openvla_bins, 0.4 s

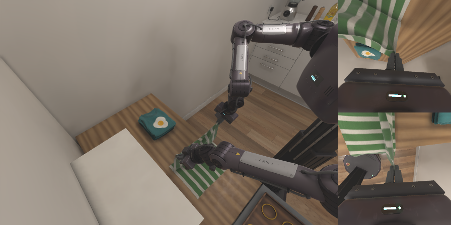R 286 52 922, -11 54 84, -65 -67 35, 2. L 53 218 789, -49 28 82, -55 64 -54, 2. Base. Camera 1725, -3 -66 -75

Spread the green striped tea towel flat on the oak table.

128 129 127 128 128 128 0 128 128 127 128 128 128 0 128 128 128
